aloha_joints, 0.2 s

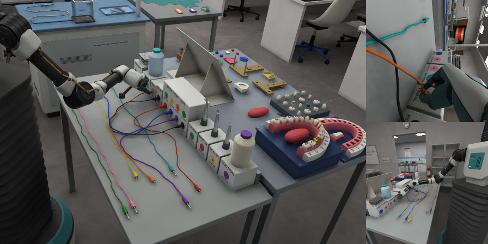R joints 12 35 76 51 -36 -79, 548 -501 53, 52 -48 -71, 68 73 1, 1, tips 17 36 124, 16 58 126, 7 45 63, -10 42 56, -22 41 51. Torso joints 430. Base. Camera -1025 -1059 1022, 80 18 -57, 28 -96 9
[0.205, 0.612, 1.331, 0.884, -0.632, -1.372, 0.01, 0.017, 0.036, 0.124, 0.016, 0.058, 0.126, 0.007, 0.045, 0.063, -0.010, 0.042, 0.056, -0.022, 0.041, 0.051, 0.430, 0.000, 0.000, 0.000]

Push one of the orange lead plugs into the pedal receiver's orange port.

[0.234, 0.616, 1.293, 0.916, -0.640, -1.422, 0.00, 0.018, 0.074, 0.104, 0.023, 0.020, 0.103, 0.007, 0.045, 0.063, -0.010, 0.043, 0.056, -0.021, 0.042, 0.051, 0.430, 0.000, 0.000, 0.000]
